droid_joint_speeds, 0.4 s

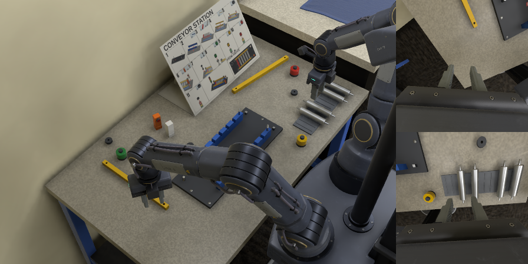R joints 22 9 2 122 -27 45 -3, 328 -341 144, -1 0 -100, 2 -100 0, 38. L joints 14 17 -2 95 -21 64 -42, 434 376 216, 0 0 -100, -56 -83 0, 34. Torso joints 529. Base. Camera -188 850 1447, 43 -47 -77, -76 -65 -3

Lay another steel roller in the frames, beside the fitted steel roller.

[0.03, 0.52, -0.21, 0.10, -0.33, -0.65, 0.26, 0.65, 0.00, 0.00, 0.00, 0.00, 0.00, 0.00, 0.00, 0.69, 0.000, 0.000, 0.000, 0.000]
